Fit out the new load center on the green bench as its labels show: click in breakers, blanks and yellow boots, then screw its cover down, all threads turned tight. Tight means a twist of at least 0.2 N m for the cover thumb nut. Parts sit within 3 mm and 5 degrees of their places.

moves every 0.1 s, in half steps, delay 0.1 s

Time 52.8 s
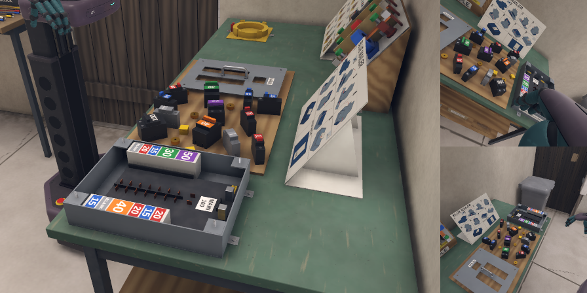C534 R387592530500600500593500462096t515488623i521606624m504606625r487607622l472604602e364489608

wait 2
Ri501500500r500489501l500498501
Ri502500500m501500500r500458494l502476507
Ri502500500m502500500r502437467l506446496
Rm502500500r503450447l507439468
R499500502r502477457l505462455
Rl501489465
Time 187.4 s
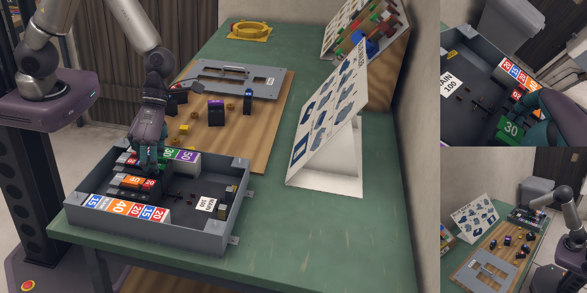C534 R465649448501600499475500403036t514520624i524571626m506571625r490543556l478542551e422539524

R498496499
R498498499
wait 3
Rt504527492i498485496
R498494499t502513497i499493498m500494498
R501488498t500499500i500501500m500501500
R501486498t500498500i500502500m500502500
R501486498t500496500i500504500m500504500
Rt500491500i500512500m500511500r500499502l500499502
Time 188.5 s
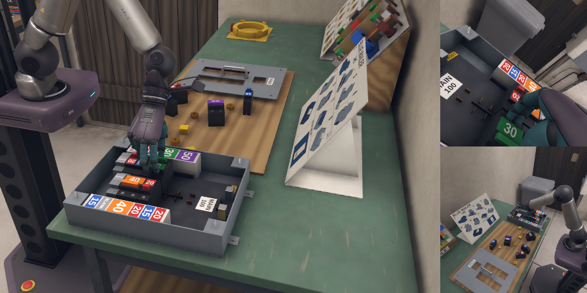C534 R466648448501600499475500403041t514517624i524573626m506573625r490543556l478542551e422539524

Rr500497504l501498503
Rt500495500i500507500r500498506l501498506
Rr500499505l500499503
Rt501501500r500500504
Rl500500502
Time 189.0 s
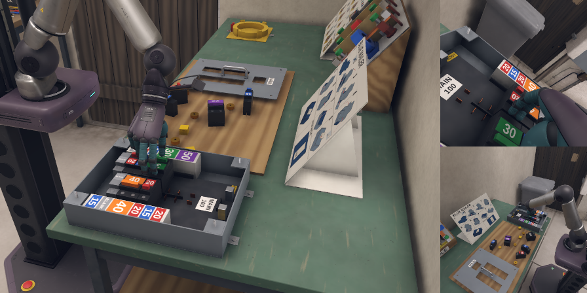C534 R466647448501600500475500403059t514509624i524584626m506583626r490540563l478540556e421539524

Ri500499500r500500502
Rr500500502
R498498499l501500502
R498496499
R498488499
R498476499
R501462507501498498500
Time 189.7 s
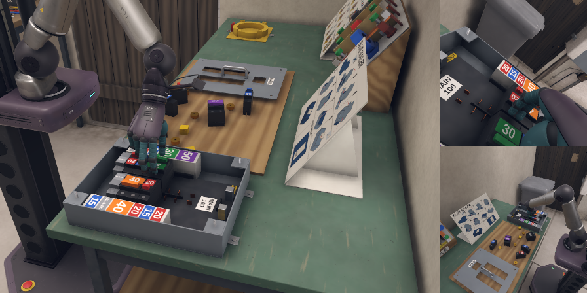C534 R466646448501600500475500403058t515510624i524583626m506583626r490540566l479540559e421539524

R504454515
R513454536500494500500
R523462558500492500500
R536472588500488500500
R547480612500488500500
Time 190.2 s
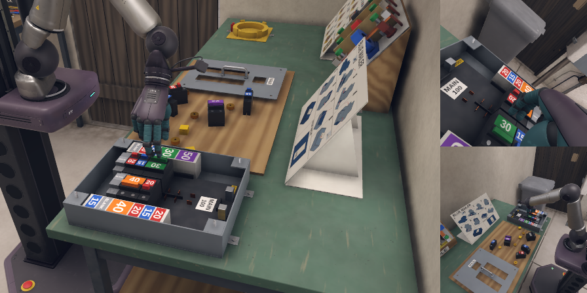C534 R469638455502600500479500402058t515510624i524583626m506583626r490540566l479540559e414535527

R554488631499486502500
R559492639499486502500
R561494645502486501500
R561494645502486501500
R561496645502486501500
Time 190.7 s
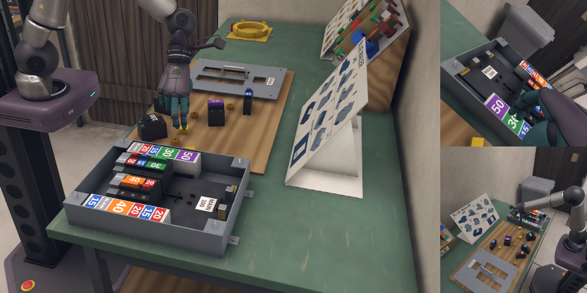C534 R481635483501600500489500401058t515510624i524583626m506583626r490540566l479540559e411534535

R559498644500486500500
R559500644500488500500
R558500641502486501500
R553500628502486501500
R546500610502486501500
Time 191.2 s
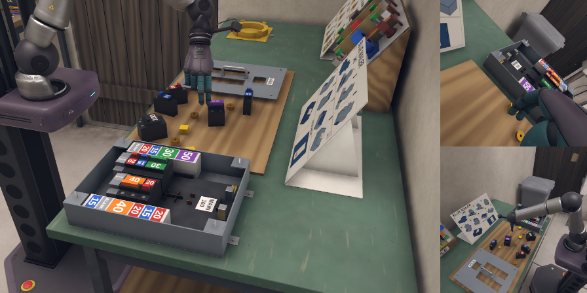C534 R495635514501600500499500400058t515510624i524583626m506583626r490540566l479540559e415538545

R534500582500490500500
R523500556500492500500
R512498532
hold
hold
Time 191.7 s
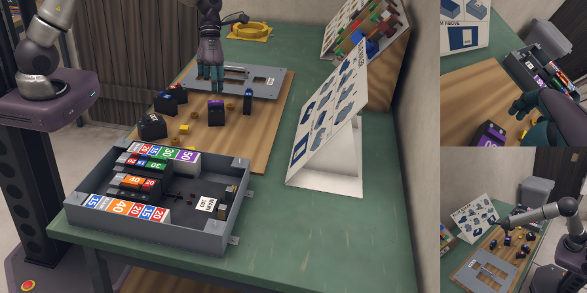C534 R501635529500600499505499400058t515510624i524583626m506583626r490540566l479540559e419542550

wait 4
R497498497
hold
hold
hold
R497500497
R496514498
R496530498
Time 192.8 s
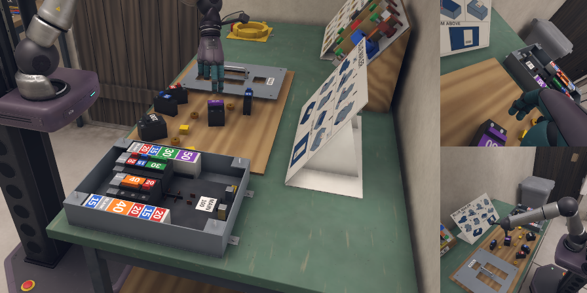C534 R501635529500600500505500400058t515510624i524583626m506583626r490540566l479540559e419542550

R496544500
R496548500
R496554500e523516503
R496554500e523518503
R496548498e520516504
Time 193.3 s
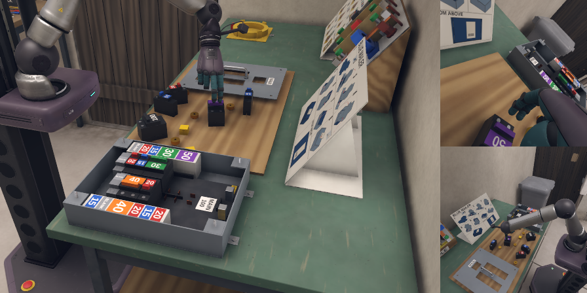C534 R501644529500600500505500400058t515510624i524583626m506583626r490540566l479540559e422545552

R497534497e515514506
R497518497e509508504
Re504504502
R498500499
hold
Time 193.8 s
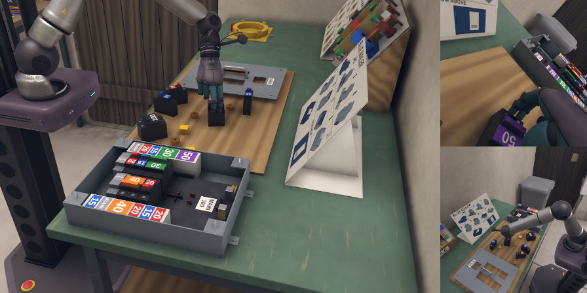C534 R501651529500600500505500400058t515510624i524583626m506583625r490540566l479540559e425547553

hold
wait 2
Rt500506500i500495500m500494500
Rt500512500i500489500m500488500
Rt500512500i500489500m500488500
Rt500511500i500502500m500489500
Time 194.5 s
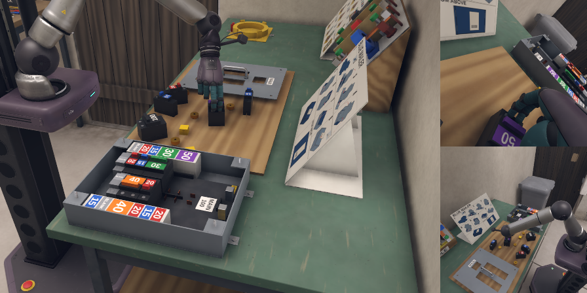C534 R501651529500600500505500400044t515517625i524576626m506575625r490540566l479540559e425547553

Rt500498500m500498500
Rt500508498i499493498m500495498r500500499l500500499
Rt501520495i499483497m500491496r500500497l500500497
Rt502530492i498480496m499487495
R496498498t502528492i499486497r500500497
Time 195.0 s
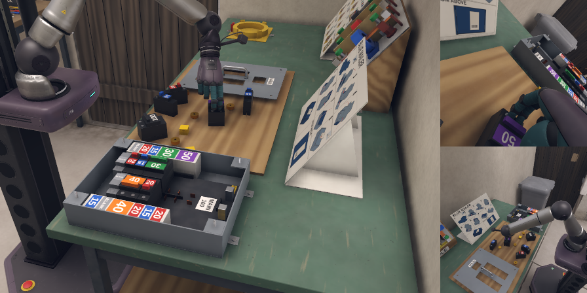C534 R501651529500600500505500400037t515519624i524571625m506571625r490540564l479540557e425547553

R498486499t502529492i498485497m499486495r500500497l501501498
R498470499t502528492l501501498
R499444497r500500497l501501498
R497424497l500500498
R496408498r500501497l500500498
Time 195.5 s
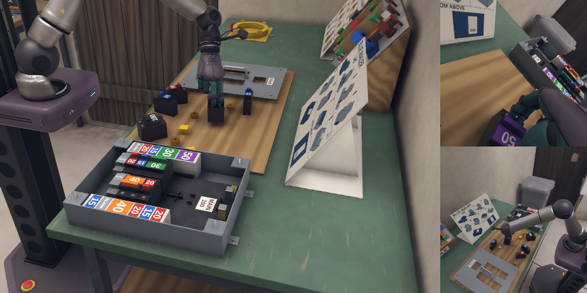C534 R501646529500600500505500400036t515520624i523571626m506571625r490540560l479541554e423546552

R498404499
R498414499r500501498l500501498
R498434499
R496460498
Rr500501499
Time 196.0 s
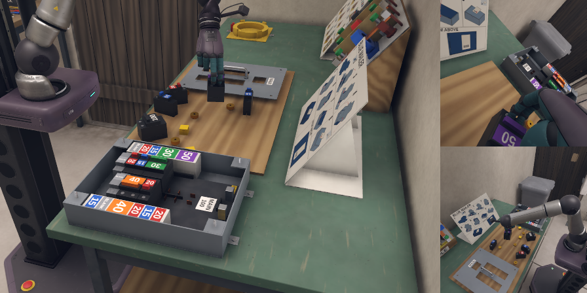C534 R501629529500600500505500400036t515520624i523571626m506571625r490541557l478541551e417540548

hold
R498496499
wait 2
R500488489502488501500
R503480477502476501500
R507476455501452498500
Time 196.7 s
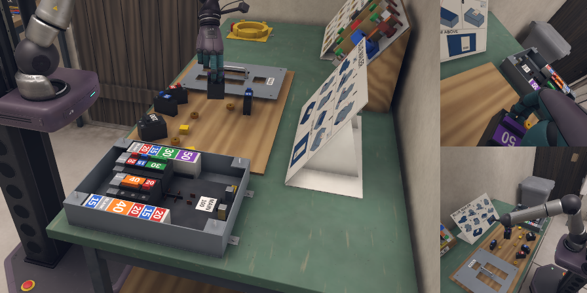C534 R501627529500600500507500400036t515520624i523571626m506571625r490542556l478542551e416539548

R510480437501430498500
R513486412501414498500
R513490396501406498500
R509492390501406498500
R503494394501410498500
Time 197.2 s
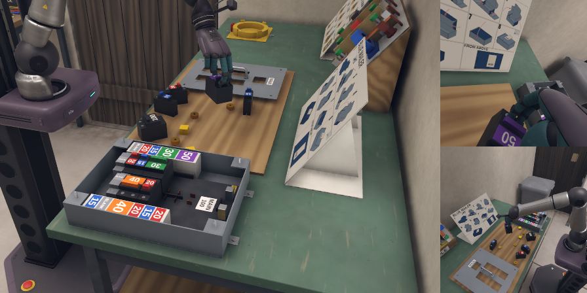C534 R504624515500600501554501416036t515520624i523571626m506571625r490542556l478542551e407533537

R497494403499420497500
R495494413500430496500
R492494420500436496500
R490494423502438496500
R486494426501440498500
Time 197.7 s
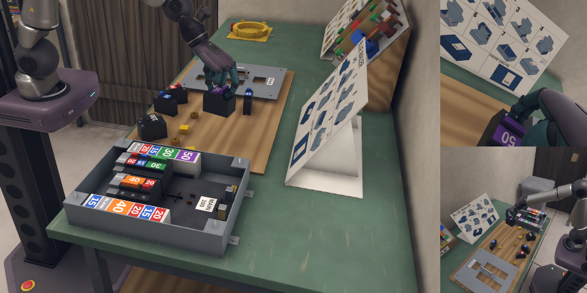C534 R504624495499600502591501459036t515520624i523571626m506571625r490542556l478542551e402530519

R484494427501438498500
R482496427501438498500
R473498416501426498500
R464498403501414498500
R452500391502404496500e487560356
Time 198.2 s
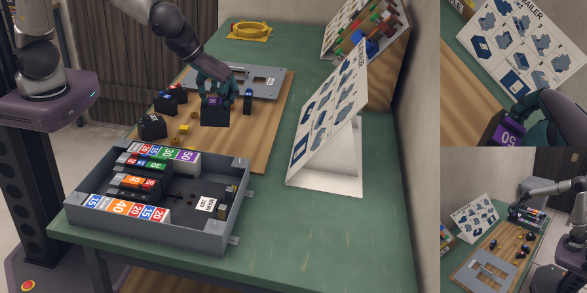C534 R501624480499600502600501505036t515520624i523571626m506571625r490542556l478542551e399533499

R442504387503400497500
R435512390503398499500
R429516397502398501500
R430518410500400500500
R435518424499406502500
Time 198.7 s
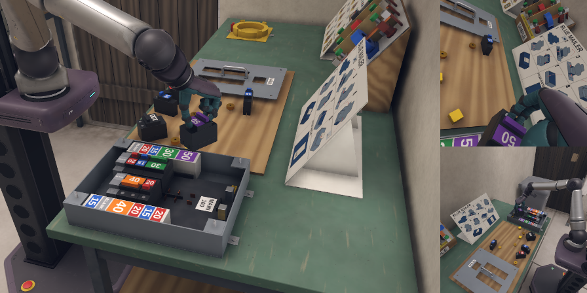C534 R489625457499600502572499570036t515520624i523571626m506571625r490542556l478542551e397547471

R448514444499422502500
R463510464501444503500
R478506481500466504500
hold
hold
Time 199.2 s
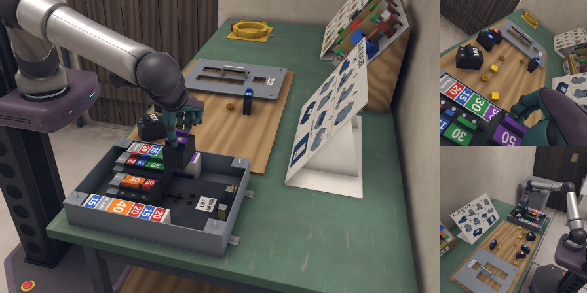C534 R480628445498600502527498596036t515520624i523571626m506571625r490542556l478542551e402559460

Rt501528492i499485496m500486496r499501499
hold
hold
hold
hold
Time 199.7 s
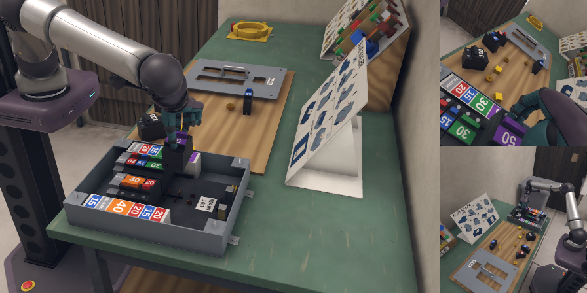C534 R479628445497600502525499597036t514520624i524571625m506571626r490543556l478542551e403560460

R498498505
hold
hold
hold
R498514505496506498500t504528493i498485496
R497532507492512499500
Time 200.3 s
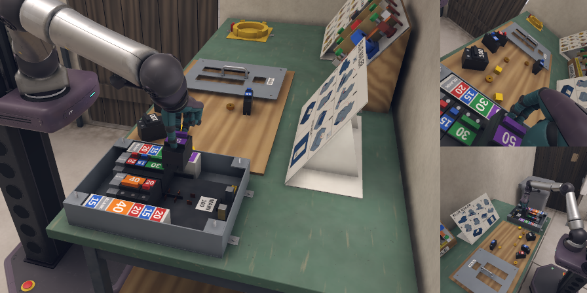C534 R479629445497600501525499597036t513520624i524571625m506571626r490543556l478542551e403560460

R496548509489512500500
R498556510489506500500
R497560507491502500500
R496558505493500501500
R495538502
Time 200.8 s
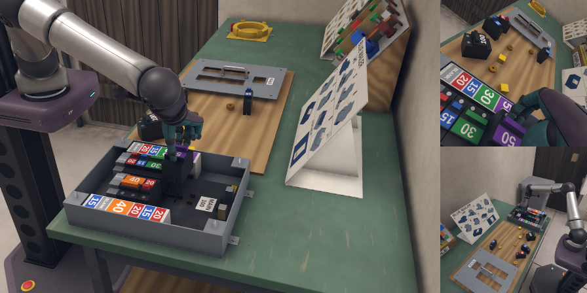C534 R479640446497600495530506595036t515520625i523571625m506571626r490543556l478542551e402559461

hold
hold
hold
hold
R497500501500498500500
R496504500499494502500
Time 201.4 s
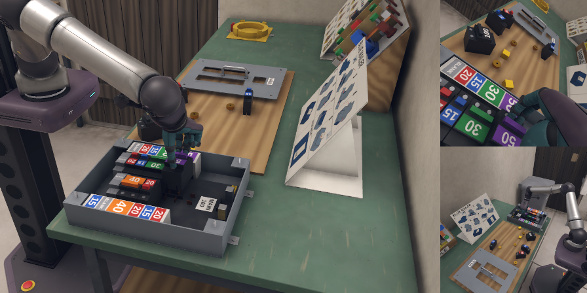C534 R478644446496600494530507595036t515520625i523571625m506571626r490543556l478542551e402560460

R496508500
R497510503498494499500
R498510505498498499500
R500506509
R500504509503500499500
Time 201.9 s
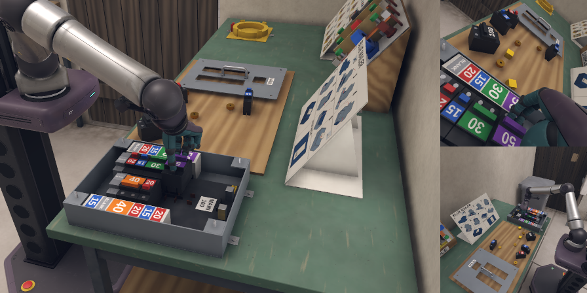C534 R478646446496600493527508596036t514520625i523571625m506571626r490543556l478542551e403561460

R498504504507500499500
R497504497511500496500
R496506494512500497500
R496508494512500497500
R496510494
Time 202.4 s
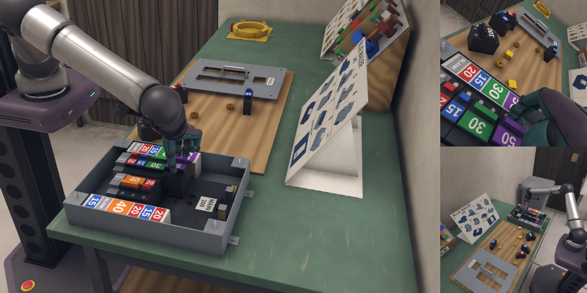C534 R478647446498600497527503596036t514519625i523571625m506571626r490543556l478542551e403563458

R497510497
R498510499
R497514501
R497518501
R497524501
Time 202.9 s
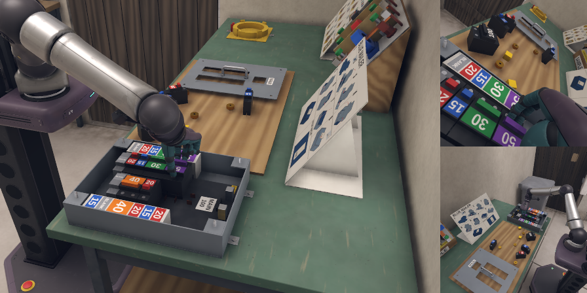C534 R478649446499600501527499596036t514519625i523570625m506570625r490543556l478542551e403565456

R497528501t504529492
R497532501502500501500
R497538501
R497540501
R497546501
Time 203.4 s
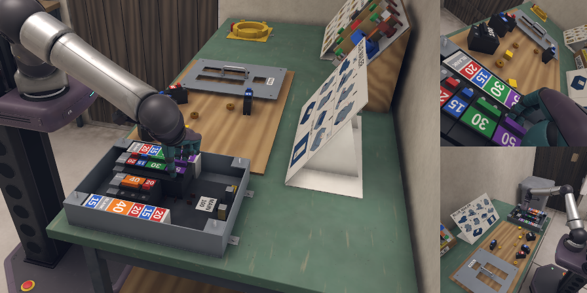C534 R478649446499600500527500596036t515518624i523570625m506570625r490543556l478542551e403566456

R500500500502500501500
hold
hold
hold
hold
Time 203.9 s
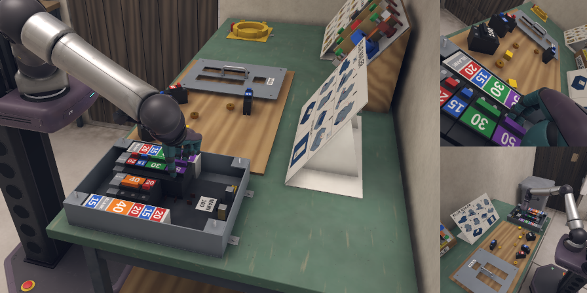C534 R478649446498600501527500596036t515518624i523570625m506570625r490543556l478542551e403565456

Rt502529492m499487495
R497498501
R496490500
R497484501
R497484501
R497484501
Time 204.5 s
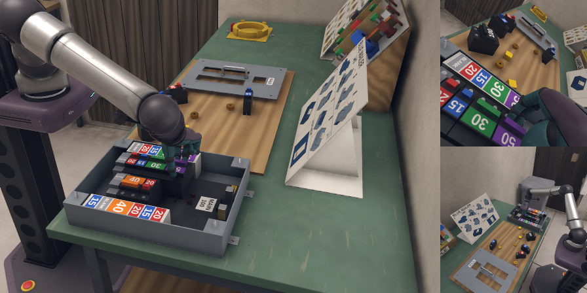C534 R478649446498600501527499596036t514519624i523570625m506570625r490543556l478542551e403565456

hold
hold
R497496503
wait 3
R499496502
hold
hold
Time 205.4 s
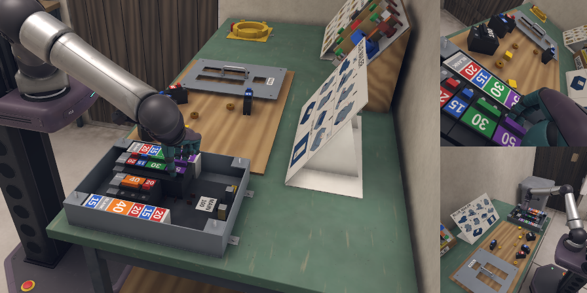C534 R478649446499600501527499596036t514519624i523570625m506570625r490543556l478542551e402565456

hold
R499498502
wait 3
Rt503528492i499486496m500487495
R497494501t501514498i500493499m500494498
R497488501t500499500i500501500m499500500
R497484501t500498500i500502500m500502500
Rt500496500i499504500m500504500
Rt500490500i500511500m500512500r500499502l500499502
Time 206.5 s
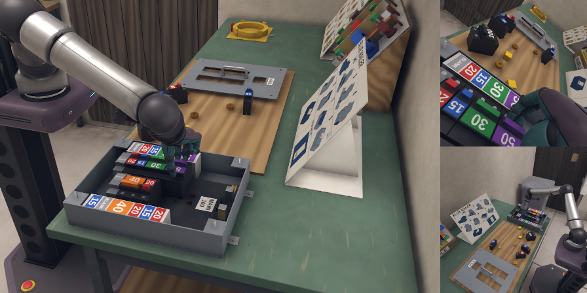C534 R478648446499600501527499596040t514517625i524572626m505572626r490543556l478542551e403565456

Rt500492500i500511500m500511500r500499504l501497503
Rt501496500r501497505l501498505
Ri500502500r500499506l500499503
Rm501500500r500500504l500500502
Rr500501503l500500502
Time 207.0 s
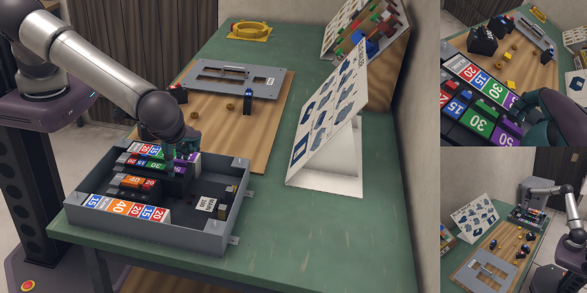C534 R478647445499600501527499596059t515509625i523583626m506584626r490540561l478539556e402564457

Rr500500502
Rr500500502l501500502
Rt500501500
R499496502r500500501l500500502
R499486502
R499474502l500500501
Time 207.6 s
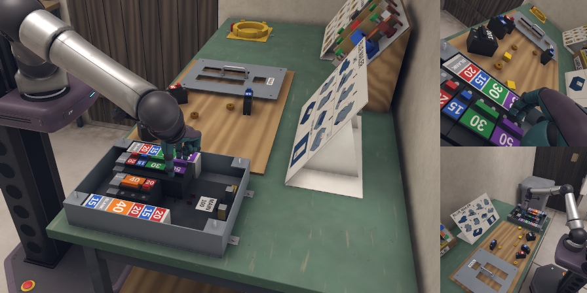C534 R478647445499600501527499596058t515510625i523583626m506583626r490541566l478539559e403565457

R500462509
R505452519
R516452542500498500500
R529460567
R545472596500496500500
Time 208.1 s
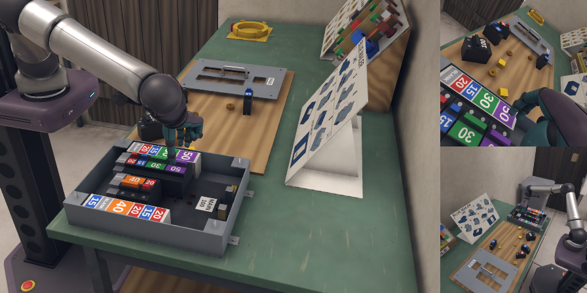C534 R480639450499600501527499596058t515510625i523583626m506583626r490541566l478539560e402561459

R557480623500496500500
R566486643500496500500
R570490653500496500500
R571494656499496497500
R572496658499496497500
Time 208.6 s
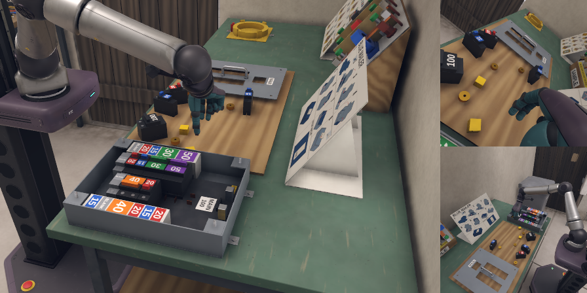C534 R493635477498600501524500597058t515510625i523583626m506583626r490541566l478539560e409556467

R572496660501496498500
R573496661501496498500
R574496659501496498500
R572498658501496498500
R571498656501496498500
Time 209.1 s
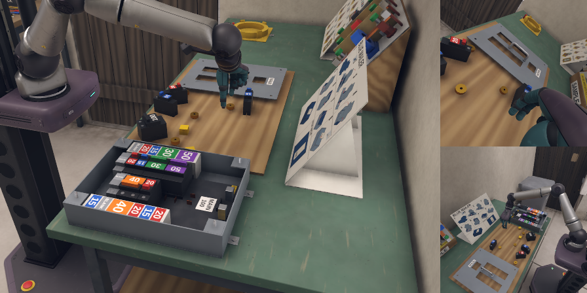C534 R510635511499600500521500598058t515510625i523583626m506583626r490541566l478539560e423556478

R570498653499496497500
R565498640499496497500
R554500620
R541500590501498498500
R527500562501498498500
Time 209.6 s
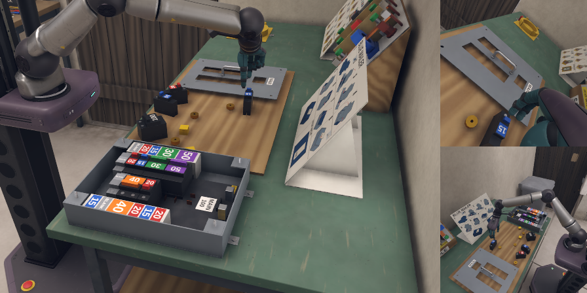C534 R525635541500600500518500598058t515510625i523583626m506583626r490541566l478539560e438562493

R515498535
hold
hold
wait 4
R495498496
hold
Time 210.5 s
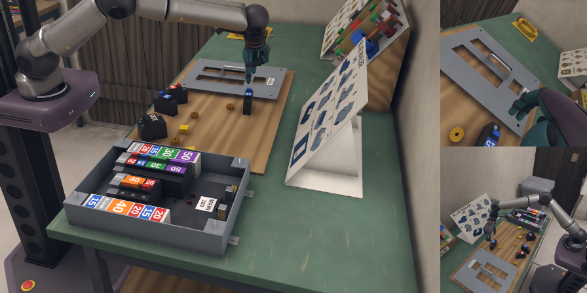C534 R528635547500600500517500599058t515510625i523583626m506583626r490541566l478539560e443565498

hold
hold
R498500499
R498514499
R498530499500498500500
R496544498
